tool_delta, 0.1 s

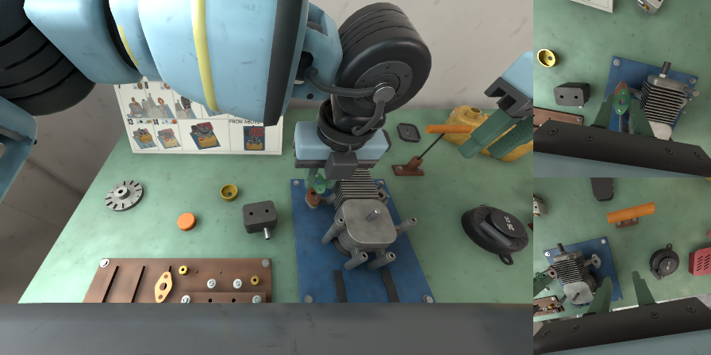R 320 209 202, 0 100 0, 100 0 1, 35. L 96 292 201, 0 100 7, 100 0 0, 29. Base. Head 0 54. Camera 397, 0 81 58, 100 0 0

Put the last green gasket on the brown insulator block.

R500500500 L499500500500503500497
